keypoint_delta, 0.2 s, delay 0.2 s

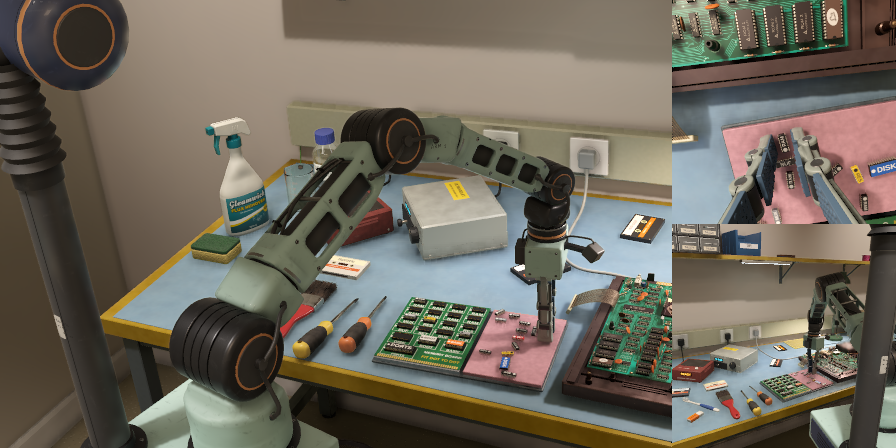R 270 957 1373, -1 100 -1, -32 -1 -95, 19. Base. Camera 1815, -5 46 89, 99 10 0

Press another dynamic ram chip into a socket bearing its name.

R500500500495500483506501517 B500500500
